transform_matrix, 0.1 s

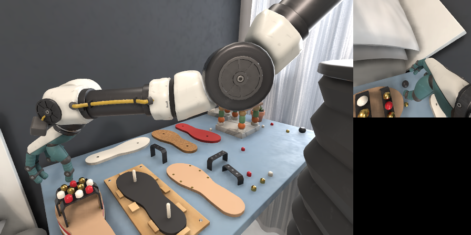R 645 -199 67, 0 0 -100, 100 2 0, 57, tips 15 11 124, 24 83 125, 6 83 126, -10 40 66, -21 40 59. Base. Camera 289 144 346, 13 -93 -33, -99 -12 -4
matrix: -0.015 1.000 0.000 0.645 1.000 0.015 0.004 -0.199 0.004 0.000 -1.000 0.067; gripper: 0.057; thumb: 0.015 0.011 0.124; index: 0.024 0.083 0.125; middle: 0.006 0.083 0.126; ring: -0.010 0.040 0.066; little: -0.021 0.040 0.059
base: 0.000 0.000 0.000

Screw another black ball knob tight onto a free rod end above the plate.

matrix: -0.016 1.000 0.000 0.645 1.000 0.016 0.004 -0.197 0.004 0.000 -1.000 0.058; little: -0.021 0.039 0.059
